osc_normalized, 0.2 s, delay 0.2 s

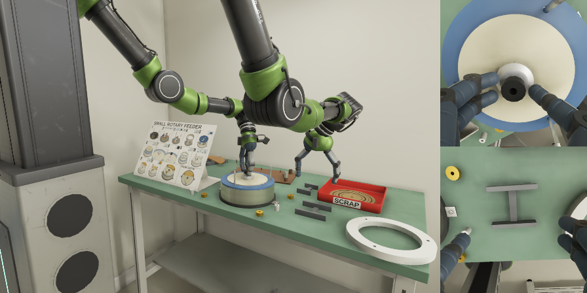R 588 -266 135, 0 -1 -100, 6 -100 1, 100, tips 0 -59 146, 12 58 147, -12 58 147. L 584 -6 111, 4 5 -100, -69 -73 -6, 33, tips 0 26 145, 12 -25 147, -12 -25 146. Base. Camera -270 -506 409, 79 58 -20, 59 -80 -1

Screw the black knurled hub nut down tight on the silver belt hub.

[0.000, 0.000, 0.000, 0.000, 0.000, 0.000, -0.59, 0.000, 0.000, 0.000, 0.000, 0.000, 0.000, 0.000, 0.000, 0.000, 0.003, -0.002, 0.001, -0.002, -0.003, 0.661, 0.47, 0.000, 0.000, 0.000, 0.000, 0.000, 0.000, 0.000, 0.000, 0.000, 0.000, 0.000, 0.000]
